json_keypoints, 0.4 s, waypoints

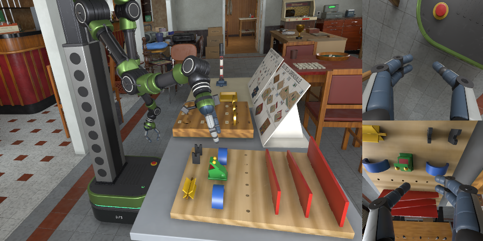R 641 -598 890, 27 -3 -96, -9 99 -5, 50, tips 0 -34 145, 12 33 147, -12 33 146. L 126 280 381, 22 -11 -97, -93 -34 -17, 40, tips 0 29 146, 12 -28 147, -12 -28 147. Base. Camera 676 -1359 1284, -18 90 -40, 98 16 -7
{"right": {"points": [608.7, -594.8, 1005.5, 644.2, -632.9, 891.9, 637.9, -563.5, 888.1], "thumb": [0.0, -34.0, 145.5], "index": [11.5, 32.7, 146.7], "middle": [-11.5, 33.0, 146.3]}, "left": {"points": [99.7, 293.4, 497.7, 98.1, 270.0, 376.2, 153.4, 290.1, 386.3], "thumb": [0.0, 29.0, 145.6], "index": [11.5, -27.8, 146.8], "middle": [-11.5, -27.8, 146.8]}, "base": [0.0, 0.0, 0.000]}

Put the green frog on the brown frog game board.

{"right": {"points": [598.1, -658.4, 982.2, 637.6, -694.2, 869.2, 640.5, -624.8, 869.6], "thumb": [0.0, -34.1, 145.4], "index": [11.5, 32.5, 146.6], "middle": [-11.5, 33.1, 146.3]}, "left": {"points": [99.7, 293.7, 497.6, 97.9, 270.1, 376.2, 153.6, 290.3, 386.3], "thumb": [0.0, 28.9, 145.9], "index": [11.5, -28.2, 146.9], "middle": [-11.5, -28.2, 146.9]}}
